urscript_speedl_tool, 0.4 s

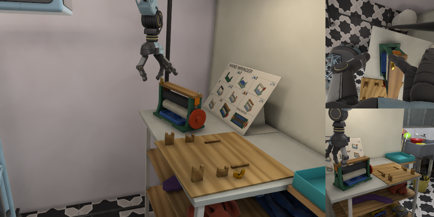R -47 263 1258, 1 100 4, 88 -3 47, 50, tips 0 -39 175, 30 122 160, 0 34 178, -30 124 157. Camera 471, 1 33 94, 100 -3 0

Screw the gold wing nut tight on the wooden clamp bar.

speedl(in_tool([-0.060, 0.065, 0.003, 0.02, -0.06, -0.18]), a=5)
rq_move(165)
set_thumb([0.000, 0.000, 0.000])
set_index([0.000, 0.000, 0.000])
set_middle([0.000, 0.005, 0.001])
set_ring([0.000, 0.000, 0.000])
